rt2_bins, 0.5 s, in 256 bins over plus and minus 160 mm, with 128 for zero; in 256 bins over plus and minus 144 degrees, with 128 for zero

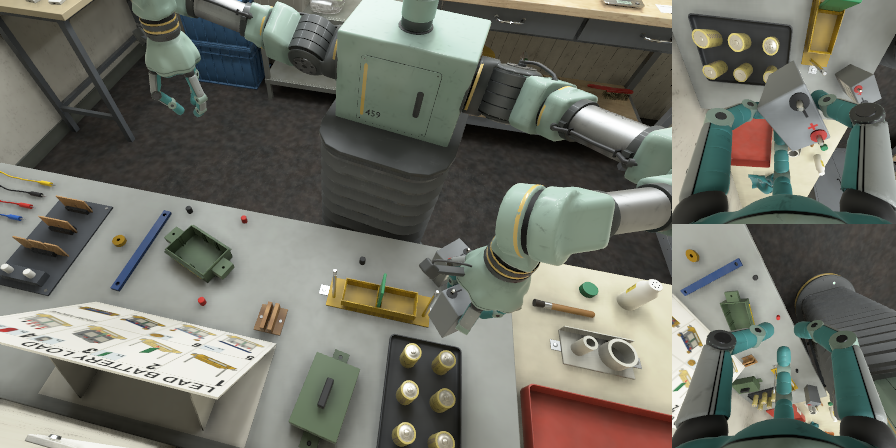R 290 -386 298, 0 0 -100, -70 71 0, 27, tips 0 -22 146, 19 11 147, -19 10 146. L 472 248 229, 0 1 -100, -69 -72 -1, 41, tips 0 42 147, 16 -15 143, -17 -15 143. Base. Camera 762 124 776, -54 -20 -82, -38 92 2

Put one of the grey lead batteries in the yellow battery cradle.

0 128 128 128 128 128 128 206 128 128 128 128 128 128 128 128 128 94 67 121 128 128 101 208 128 128 127 128 128 128 127 128 129 128 128 128
